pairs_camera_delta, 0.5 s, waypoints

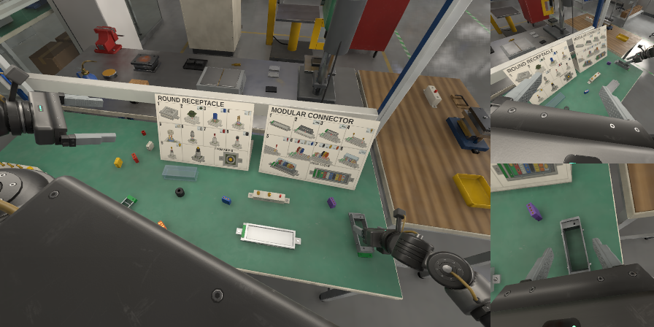R 432 232 762, 3 4 100, 100 4 -3, 75. L -336 -104 512, 71 -11 69, 51 77 -40, 110. Base. Head 27 54. Camera 826, 0 -59 -81

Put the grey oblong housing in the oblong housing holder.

R: position x=+2 y=+27 z=+38 rotation rx=+0.2 ry=+0.1 rz=+0.2 grip=-14 | L: position x=+0 y=+0 z=+0
